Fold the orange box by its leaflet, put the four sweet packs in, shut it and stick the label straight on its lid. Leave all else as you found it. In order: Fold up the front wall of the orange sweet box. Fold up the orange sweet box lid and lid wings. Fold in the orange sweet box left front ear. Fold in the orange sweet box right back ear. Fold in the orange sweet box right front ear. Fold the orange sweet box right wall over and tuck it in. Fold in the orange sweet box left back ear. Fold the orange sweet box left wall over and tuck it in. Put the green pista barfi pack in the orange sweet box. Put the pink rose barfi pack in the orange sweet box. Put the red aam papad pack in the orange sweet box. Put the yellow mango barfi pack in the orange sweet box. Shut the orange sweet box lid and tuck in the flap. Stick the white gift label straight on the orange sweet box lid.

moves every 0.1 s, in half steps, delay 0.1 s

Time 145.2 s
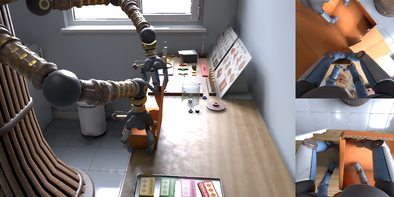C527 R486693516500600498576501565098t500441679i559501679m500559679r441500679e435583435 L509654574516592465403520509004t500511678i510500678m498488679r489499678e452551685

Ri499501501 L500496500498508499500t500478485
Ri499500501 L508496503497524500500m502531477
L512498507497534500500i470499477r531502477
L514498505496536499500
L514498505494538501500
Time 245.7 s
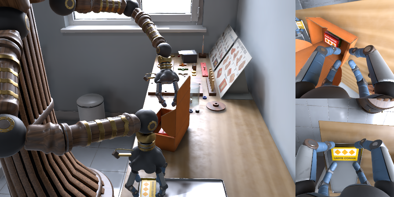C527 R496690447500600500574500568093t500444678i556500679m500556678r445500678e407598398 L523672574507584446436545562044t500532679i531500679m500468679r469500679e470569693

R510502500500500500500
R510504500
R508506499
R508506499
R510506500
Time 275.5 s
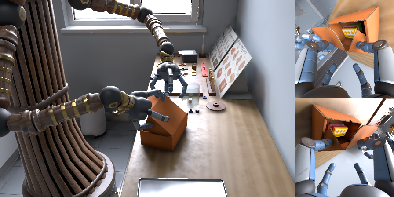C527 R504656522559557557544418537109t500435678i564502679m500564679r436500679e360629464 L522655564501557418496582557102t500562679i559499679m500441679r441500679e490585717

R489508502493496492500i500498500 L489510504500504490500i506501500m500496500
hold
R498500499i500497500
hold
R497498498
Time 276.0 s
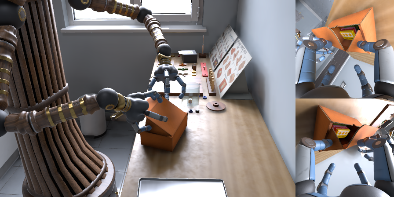C527 R503657522561557556539418541109t500435678i565501679m500564679r436500679e358629465 L521657565502557418502582557109t500565679i565499679m500436679r436500679e490585717

R487480490
R478460479498500503500
R488460479492504511500i499500500 Li500501501
R508472486486510522500i500501500
R525484496484512528500
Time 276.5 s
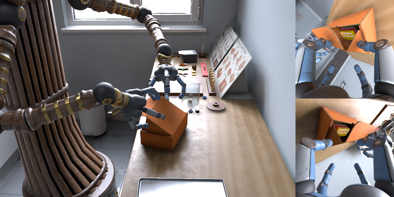C527 R500651518558563552545422543109t500435678i565499679m500564679r436500679e361622458 L521657565502557418502582557109t500565679i566500679m500436679r436500679e490585717

R534494501483512530500i500501500
R536500505481512528500e602442473 Li499502500
R536500505483514527500e605442483 L499498502500500497500
R535502503483514527500 L497498500
R535502503483514527500 Li497502499
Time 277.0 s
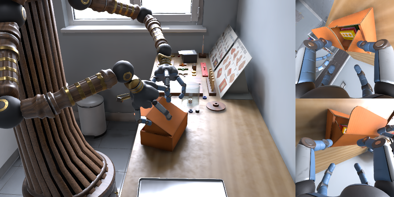C527 R510651517543584533570446547109t500435678i565500679m500564679r436500679e388607452 L521657565502557418503582557109t500565679i566499679m500436679r436500679e490585718

R536502505481512528500
R538502503481512528500 Li497502499
R536504505483514527500
R536504505483514527500m500501500r499500500 Li498503500
R537508507481512528500
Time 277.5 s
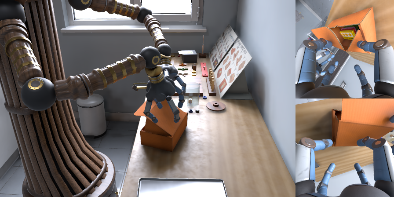C527 R519652517523596516585472544109t500435678i565500679m500564679r436500679e411595456 L521657565503557418503582557109t500565679i565499679m500436679r436500679e490585718

R536512512483512527500
R532526524485510521500e585470563
R523540537489508514500 L499496502
R513540537494504508500 L496478515
R505532531 L493454530
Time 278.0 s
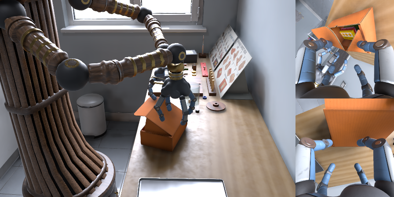C527 R528659522501600501593499537110t500435678i565500679m500565679r435500679e435587472 L521657565503557418502582557109t500565679i565500679m500436679r436500679e490584718

R500516517 L472444544
L449450552e468460553
R496500499 L424472548i501499500
Rt500499501 L409494539502500501500t500498500i498498500m500502500r502500500
L416504522510496503500t500497500i496498500m500504500r504500500e447550531
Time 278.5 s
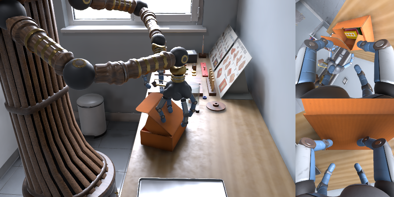C527 R529663527499600500593500536109t500436678i565500679m500565679r435500679e438589476 L511646578503557418503582557109t500565679i563502679m500436679r436500679e481576731

L434506508520490503500t500499500i500499500m500501500r501500500e457576508
L452508497526488502500t500495500i497499500m500504500r504500500e486566482
Rt500498500 L464508491529486501500t500493499i491500499m500509499r509500499e516544465
L468508489529486501500t500499500i499500500m500501500r501500500
Rt500497500 L472506487529486501500t500497500i497500500m500503500r503500500
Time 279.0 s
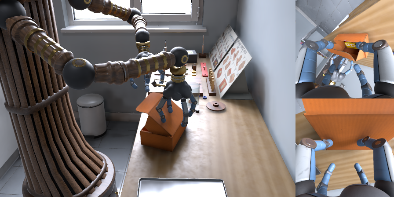C527 R529663527499600500593501536109t500436679i565500679m500565679r435500679e438588476 L494648581510573432495568573095t500558678i557500678m500443679r443500678e474592730

L474506485529484501500t500496500i497500500m500504500r503500500
L475506484529484501500i496500500r504500500
Rt500497501 L475506487529486501500t500495500i496500500m500505500r504500500
L475506487530486500500t500496500i496500500m500505500r504500500
L475506484532484501500t500496500i496500500m500504500r504500500
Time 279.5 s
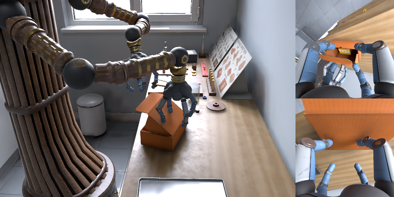C527 R529664527499600500593501536110t500436679i565500679m500565679r435500679e438588476 L489651579517587453483550585087t500554679i554500678m500447679r446500678e486595715

L474506481529484501500t500496500i496500500m500505500r504500500
L469508477529486501500t500496500i496500500m500504500r504500500
L467508473529486501500t500496500i496500500m500504500r504500500
Rt500497500 L465508457526488502500t500496500i496500500m500504500r504500500
L459508437520490500500t500496500i496500500r504500500e531508361
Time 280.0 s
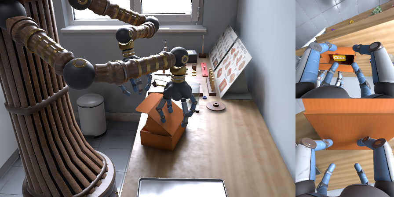C527 R529664527499600500593501536110t500435679i565500679m500565679r435500679e438588476 L481653574520596483469523592072t500546679i547500678m500454679r453500678e503597679

L461504431513494500500t500497499i495500499m500505499r505500499e519506377
L468502436t500491497i487500496m500514496r513500496e512496407
L478502459t500500501i499500501m500500501r501500501e512486447
Lt500497500i496500499m500504499r504500499e508488483
L497498500t500504502i505500502m500493502r495500502
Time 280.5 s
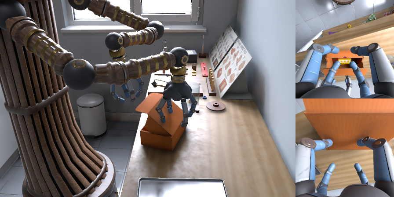C527 R529664526499600500593500536110t500435679i565500679m500565679r435500679e438589476 L474655559521597492465515593059t500540678i539500677m500462678r461500677e507595656

hold
hold
Lr498500501
L501502498
R496500502 L512508497
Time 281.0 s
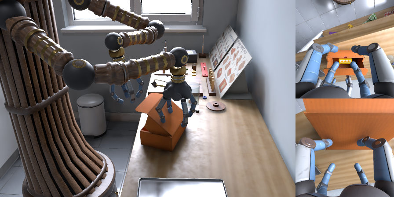C527 R529664526499600500593500537111t500435679i565500679m500565679r435500679e438589476 L474655559521597491465515593066t500543679i542500678m500457679r457500679e507595657

L519512494
L518510493
L514506495
L512504494
L511508496498500499500
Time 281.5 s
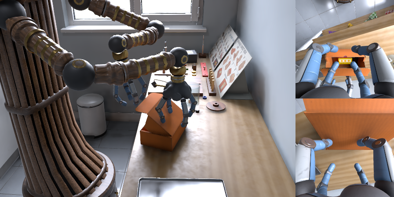C527 R529664527499600500593501537111t500435679i565500679m500565679r435500679e438589476 L478657558520598492465515593066t500543679i542500678m500457679r457500679e507595658

L505516496496498495500
L501524498496500489500
Rt500499501 L500526500496500489500
L503526500496500489500
L506524499496500489500
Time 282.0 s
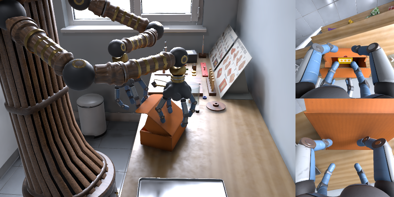C527 R529664527499600500593500537111t500434679i565500679m500565679r435500679e438589476 L480662557526596489466520592065t500543679i542500678m501458679r457501679e506597658

L507524498496500489500r499499500e499502502
L507524498496500489500m498498501
Rt500499500 L508522496497500490500r498498500
L508520496496500492500
L511518496498500493500m498497501
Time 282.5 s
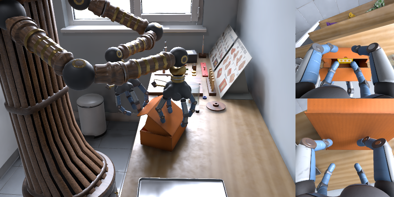C527 R529664527499600500593501537110t500435679i565500679m500565679r435500679e438589476 L482669556536592485469527591065t500543679i542500678m501459679r458501679e505599658

Rt500498499 L511518496498500493500m498496501
L512516494496500495500
L512514494498500496500
R497500500i501500500 L514512495m498495501
L515512494500498497500
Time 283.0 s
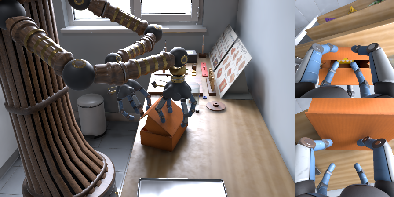C527 R529664527500600500593500537110t500435678i564500679m500565679r435500679e438589476 L486674555541590482471531590065t500543679i542500678m500459679r457500678e504601659

L513510492
Rt500498501 L513508492498500499500m498495501r499499501
L515506494497500498500r500500501
L514504495m498494501e504494498
Rt500498501 L512504494500500497500
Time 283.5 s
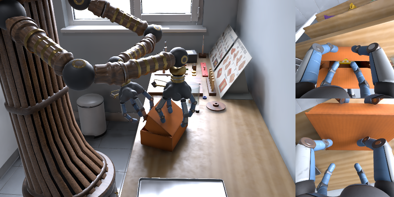C527 R529664527499600500593500537110t500435679i564500679m500565679r435500679e438589476 L490677553543588481471533590066t500543679i542500678m500458679r457499679e504601658

hold
Lr500500499
hold
L500498500
L502498501
L506496502500502503500m498495502
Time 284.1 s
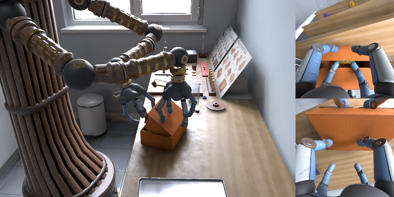C527 R529664527499600500593501537110t500435679i565500679m500565679r435500679e438589476 L491678552544588481472534590067t500543679i542500678m500457679r457500678e504601658

R499500502 L509494502502502507500
L507490500508502516500
R497500500t500497500 L502488501511500526500m497497501
L499486502513498530500m497498500
R497502500 L497486500513498527500m497499500
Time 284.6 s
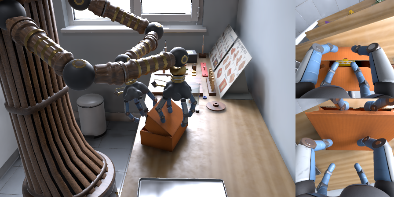C527 R529664527499600500593501537110t500435679i565500679m500565679r435500679e438589476 L492676553531594486469524592069t500543679i542500679m500454680r457500678e505598659

R494504501 L497488500509500522500m497500500e506486492
R493504502 L499492502505500514500m497500500
R492506504
R492508504 L498500499498498496500m497500500
R492508504 L498502499494498488500r499500501
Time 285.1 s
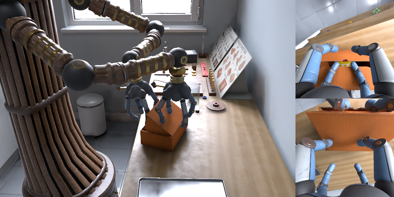C527 R528665527499600500593500537110t500435679i565501679m500565679r435500679e437589476 L491675553520598491467515593066t500543679i542500679m499457679r458500678e506596658

R490508503t500497501 L500504500492500481500m498499500
R490508503i501499500 L502508501489500474500
R492508504i501498500 L503508500487498470500m498498500
R492508504 L500508500487498470500
R492508504 L500506500489500474500m498497500r499499500
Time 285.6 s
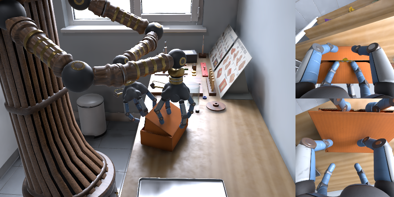C527 R527666527499600500593501537109t500436679i564501679m500565679r435500679e436590475 L492677553542589481472532591065t500543679i542500679m500458679r458501679e504600659

R492508504i501498500 L497504500490500483500r499498500e498504496
R493508502 L496502502496500489500m498496501
R493510502t500496500 L493500502498500496500r498498501
R493510502i502498500 L493498502498500499500m498496501
R493510502t500495500i502498501 Lr497499501
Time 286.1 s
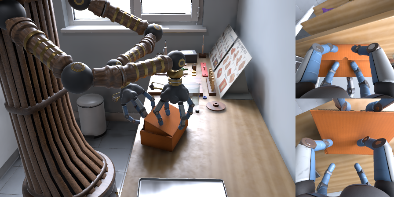C527 R526668528499600500593501537110t500435679i564500678m500565679r435500679e436592476 L492678553550583477476539589066t500543679i542500679m500458678r458500679e504601659

R493508502 L497500500
Rt500496501 L497500500501500498500m499496501
R493506502498500496500 L493498502
R489512502496500492500i503499501 L478490509
R486518505496500489500e486512492 L465482521r499499500
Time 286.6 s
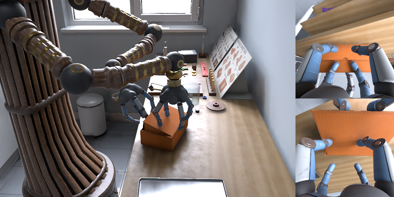C527 R525670528502600499593499537112t500433679i564500679m500565679r435500679e434593475 L490677554551583477476539589069t500543679i542500679m499454679r456499680e504601659

R486520505496500489500i503499500e486510492 L465476541m501502500r501500500
R489520504496500492500t500499500i503499500 L471474556
R495516504496500495500t500499500 L477476561
R499512502t500503500i496500500m500495500r505500500 L482480551
R498510499t500508499i491501499m500490499r510500499 L489490529m500501500
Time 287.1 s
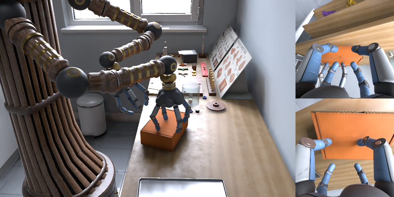C527 R523674529507600497593494536112t500432679i564499679m500564679r436500679e432595473 L482671567551583477477539589067t500543679i542500679m500456679r456499679e504599669

R498510499t500511498i487501498m500487498r513500498 L495496506
Ri491500499m500494499r506500499 L498500499500498500500
R500502497500500497500t500504499i498500500m500501500r499500500
R501486498t500500501i504500501m500506501r494500501
R500470500t500497501i505500501m500506501r494500501
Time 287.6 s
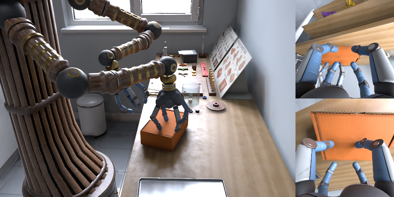C527 R523674529507600497593495537095t500441678i556500678m500555678r445500677e432596474 L482671568551583477476539589066t500543679i542500679m500457679r456499679e503599670

R497460500t500497501i506500501m500507501r493500501
R497464500t500496501i506500501m500507501r493500501
R498480499t500497500
hold
Rt500499500m500501500r499500500
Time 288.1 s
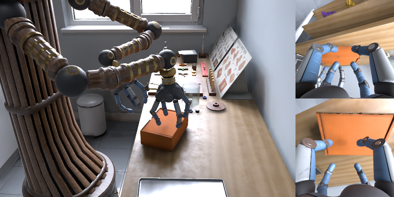C527 R523667529508600497593494537109t500436679i564500679m500565679r435500679e432593472 L482670568551583477476539589066t500543679i542500679m500457679r456499679e503599669

hold
R500490500e507490500 L505494506501502498500m500501500r501501500
R504466498e511478498 L527482520505510494500e519456522
R506448495t500503500i497500500m500497500r503500500e512472497 L549472534509518492500t500499500i499500501e525426541
R503452492t500505499i493500499m500493499r506500499 L565464543511522488500m500501500r501500500e524408555
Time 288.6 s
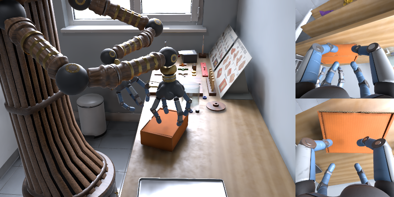C527 R525661528508600497593494537109t500436679i564500679m500565679r435500679e433589471 L488667572553582476484537592065t500543679i543500679m500458679r457500679e507591674

R497464490500500503500t500501500i499500500m500499500r501500500 L573458549512524487500i499500500r502500499e519398562
R493472490t500503500i497500500m500497500r504500500 L575456550514526485500t500499500i499500500m500501500e514392565
R493476490t500506499i491500499m500491499r509500499 L575456550514524485500i497500499m500502499r502500499e507390560
R490478490502500501500t500501500i499500500m500499500r501500500 L577456550514524485500t500496498i493500498m500506498r506500498
R490480490500500503500t500504500i497500500m500497500r503500500 L576458549514526485500t500498500i498500500m500502500r502500500
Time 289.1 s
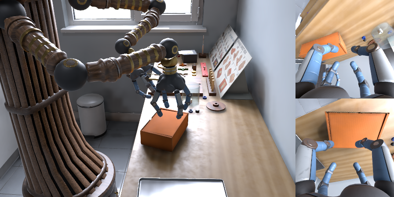C527 R524654526507600497593495536095t500442678i556500678m500557678r443500678e433586469 L508657584557578473508527596062t500541679i540500679m500459679r459500678e510567688

R492482491500500503500t500504501i498500501m500497501r503500501 L575458550514526485500t500496499i496500499m500504499r504500499
R493482492i496500500 L575456553514524485500t500501501i501500501m500498501r498500501e479392549
R492482491502502501500t500505500i495500500m500495500r505500500 L573458556514524485500t500499500i498500500m500502500r501500500e474390545
R490482490t500505500i495500500m500494500r505500500 L571458558514526485500t500495498i492500497m500508497r507500497
R490482490500500503500t500505500i495500500r505500500 L570460560514528485500t500498500i500500501m500501500r501500500
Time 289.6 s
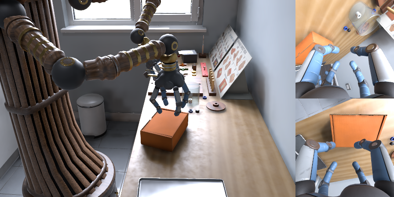C527 R522649523505600498593496536084t500449679i551500679m500552679r448500679e431584466 L531644601561573468537509592053t500537678i535500678m500464678r464500677e502532706

R490484490t500505499i493500498m500492498r508500498 L566460562514528485500t500497499i495500499m500504499r504500499e451440559
R492484491t500501500i499500500m500499500r501500500 L566462566515528484500t500503501i503500501m500496502r495500502e445466571
R490484493502500501500t500505500i496500500m500495500r504500500 L564464568515528484500t500501501i501500500m500498501r498500501e442482571
R489484492500500503500i497500501r503500501 L562464568515528484500t500496499i494500498m500505498r505500499e442488569
R490484490500500503500t500505500i496500500m500495500r504500500 L557464567513528482500t500498501i500500501m500502501r501500501e450474547
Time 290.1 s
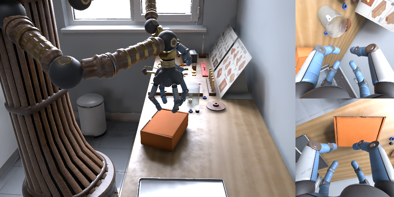C527 R519645521503600498593498536070t500456679i545500679m500545679r454500679e430582464 L550634619562569461561489578051t500535678i533500678m500465678r465500678e486521725

R490484490t500505500i496500500m500495500r505500500 L557466567513528482500t500497499i496500499m500505499r504500499e454474538
R491484488502500501500t500505500i496500500m500495500r505500500 L557466567515528484500t500502501i503500501m500497501r497500501e459478532
R491484488t500505500i496500500m500495500r504500500 L559464569515528484500t500499500i499500500m500501500r501500500
R490484490500502503500t500505500i496500500m500495500r505500500 L559466569513528482500t500494498i492500497m500508497r509500497
R489484492t500504500i496500500m500495500r505500500 L557468567513526482500t500498501i500500501m500501501r501500501
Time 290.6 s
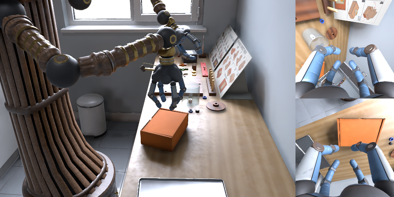C527 R518641519502600499593498536056t500462679i540500679m500538679r460500679e429580463 L565626636561565454576471558046t500534678i532500678m500468678r466500678e476513732

R492484491502500501500t500505500i496500500m500495500r505500500 L554468565514526485500t500498500i498500500m500502500r502500500
R492484491502500501500t500504500i496500500m500495500r505500500 L549470559512524487500t500503501i504500502m500496502r496500502
R492486491i496500500m500497500r504500500 L537474545510518487500t500501500m500498501r499500501
Ri496500500r503500500 L518486523505508494500t500500501i502500501
Rt500503499i497500499m500496499r504500499 L504494505501502498500
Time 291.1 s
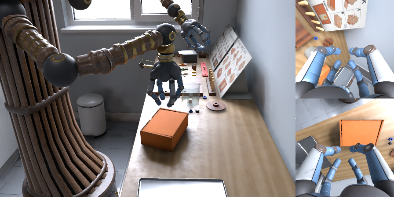C527 R516637517501600500594499535044t500468679i534500679m500532679r467500679e428579461 L579618651558563449581455537044t500532678i531500678m500469678r468500679e470510736

Rt500499500i498500500m500501500r501500500
Rt500499500m500501500
R496498499
hold
Ri499500500
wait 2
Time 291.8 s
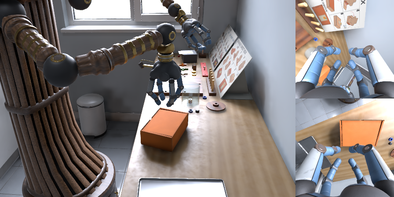C527 R516637517500600500594500535044t500468679i531500679m500532679r469500679e428579461 L579618651558563448581455537043t500531679i531500679m500469679r468500679e470510736

B500501501
B500507507
B499516518
B498526528
R500496510499500502500 B498535537
B497542545
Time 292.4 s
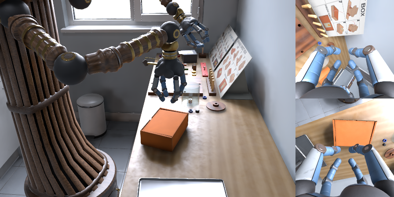C527 R522637529501600501592499540044t500468679i531500679m500532679r469500679e437579471 L578618667561563452579455541043t500531679i531500679m500469679r468500679e466510747

L498500506 B496548553
B495552557
B495554559
B495554559
B495552558
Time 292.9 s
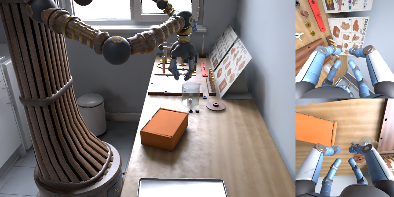C527 R542637591500600500582500557044t500468679i531500679m500532679r469500679e470579515 L569618737569563465569455556043t500531679i531500679m500469679r468500679e442510792

B495549555
B496544549
B497537542
B498529533
B499520523
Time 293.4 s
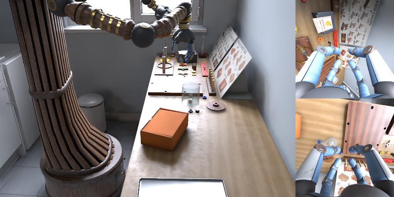C527 R548637652500600500569501573044t500468679i531500679m500532679r469500679e493579563 L545618800575563479557456569043t500531679i531500679m500469679r468500679e411510829

B500511512
hold
R499500494
hold
hold
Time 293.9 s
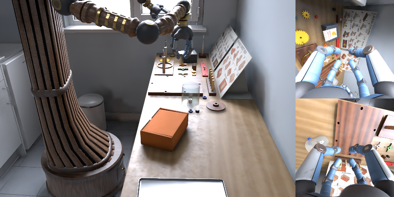C527 R548637664500600500566500575044t500468679i531500679m500532679r469500679e497579574 L539618812576563482554455571043t500531679i531500679m500469679r468500679e403510836

hold
hold
hold
hold
hold
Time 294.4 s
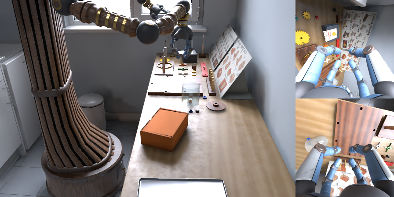C527 R548637665500600500566500576044t500468679i531500679m500532679r469500679e497579574 L539618813576563482554455572043t500531679i531500679m500469679r468500679e403510836

L500528497500500493500
L501560498501500488500
L500576500501500486500
L501578498500502483500
L501580496500502483500
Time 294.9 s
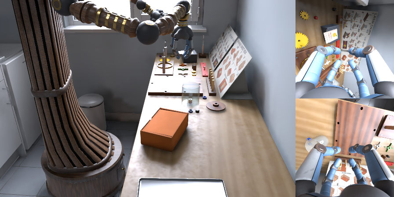C527 R548637665500600500566500575044t500468679i531500679m500532679r469500679e497579574 L540631813581556482550451571043t500531679i531500679m500469679r468500679e397537843

L501580496502500484500
L503580492501500486500
L504582495501500486500
L504584498501500486500
L503584500500498487500
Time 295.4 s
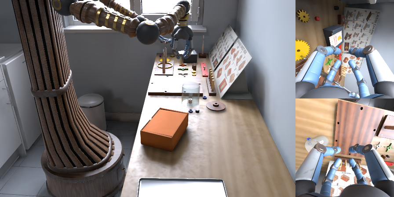C527 R548637665500600500566500575044t500468679i531500679m500532679r469500679e497579574 L541652812587546481545444570043t500531679i531500679m500469679r468500679e390569842

L502580497501498488500
L501568496502500491500
L502550497500500493500
L500528497
hold
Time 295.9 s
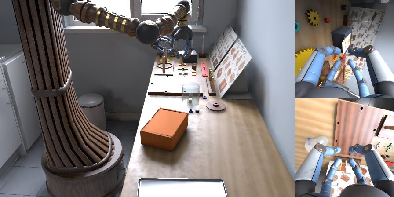C527 R548637665500600500566500575044t500468679i531500679m500532679r469500679e497579574 L543672812591537481539440570043t500531679i531500679m500469679r468500679e384602831

L498498499
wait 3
L498496499
hold
L498496499
L498496499
hold
hold
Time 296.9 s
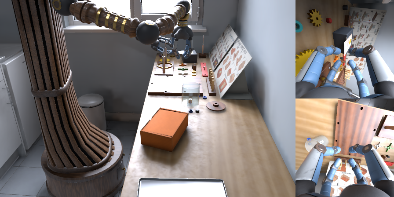C527 R548637665500600500566500575044t500468679i531500679m500532679r469500679e497579574 L543673812591537481539440570043t500531679i531500679m500469679r468500679e384604830

L512504494
L526512492
L532516491
L530514493
L530510493
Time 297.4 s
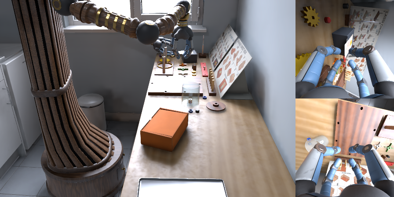C527 R548637665500600500566500575044t500468679i531500679m500532679r469500679e497579574 L550677811591537481539440570043t500531679i531500679m500469679r468500679e390607828

L530506493
L529504491
L526502492
L514500495
hold
